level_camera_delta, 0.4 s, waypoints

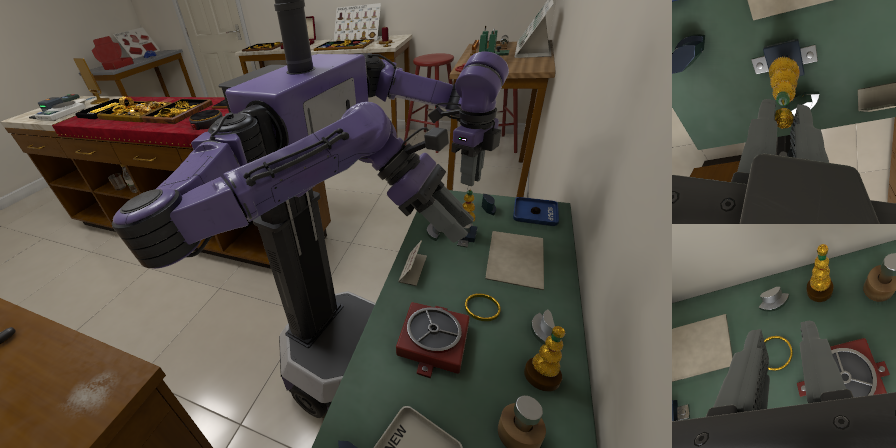R 154 362 463, 63 68 -36, -50 0 -87, 28. L 249 415 702, 0 100 0, -73 0 -68, 16. Base. Camera 578, -7 58 81, 99 13 0

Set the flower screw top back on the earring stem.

R500500500 L501506500500500500496 B500500500
